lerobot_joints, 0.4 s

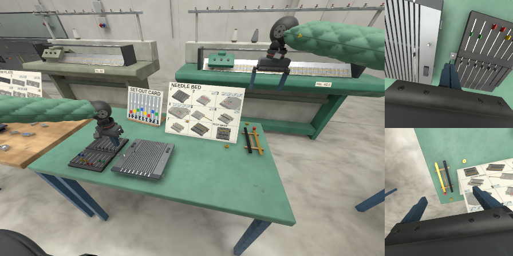R joints 108 41 -92 95 -76 98 -125, 803 -185 370, 0 0 -100, 0 100 0, 110. L joints -25 105 9 122 91 -68 37, 577 526 87, 2 1 -100, 0 100 1, 1. Torso joints 666. Base. Head 12 37. Camera 146 21 589, 78 16 -60, 20 -98 0
{"right_j1.pos": 108.2, "right_j2.pos": 41.2, "right_j3.pos": -91.9, "right_j4.pos": 95.3, "right_j5.pos": -75.7, "right_j6.pos": 98.5, "right_j7.pos": -125.0, "right_grip.pos": 100, "left_j1.pos": -24.9, "left_j2.pos": 104.7, "left_j3.pos": 8.8, "left_j4.pos": 122.0, "left_j5.pos": 91.1, "left_j6.pos": -67.8, "left_j7.pos": 36.6, "left_grip.pos": 1, "t1.pos": 665.7, "forward.pos": 0.0, "left.pos": 0.0, "turn_left.pos": 0.0, "pan.pos": 11.6, "tilt.pos": 36.6}

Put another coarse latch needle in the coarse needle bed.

{"right_j1.pos": 108.2, "right_j2.pos": 41.0, "right_j3.pos": -91.9, "right_j4.pos": 95.3, "right_j5.pos": -75.6, "right_j6.pos": 98.5, "right_j7.pos": -124.8, "right_grip.pos": 100, "left_j1.pos": -36.4, "left_j2.pos": 114.9, "left_j3.pos": 17.0, "left_j4.pos": 127.7, "left_j5.pos": 91.1, "left_j6.pos": -59.2, "left_j7.pos": 49.4, "left_grip.pos": 0, "t1.pos": 665.5, "forward.pos": 0.0, "left.pos": -0.1, "turn_left.pos": 0.0, "pan.pos": 11.6, "tilt.pos": 36.6}
